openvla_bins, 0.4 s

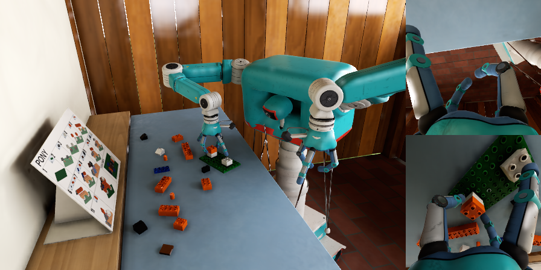R 39 57 1277, 4 90 43, -78 30 -55, 44, tips 0 -29 123, 92 0 112, 0 29 123, -91 0 112. L 307 94 810, 5 90 43, -74 -25 62, 12, tips 0 13 111, 96 0 109, 0 -13 111, -95 0 110. Base. Camera 651, -5 -90 -43

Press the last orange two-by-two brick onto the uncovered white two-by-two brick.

127 101 115 128 128 128 91 128 128 128 129 128 127 128 128 128 127 128 127 128 128 128 128 128 128 24 128 128 128 128 128 128 128 128 128 128 128 128 128 128 128
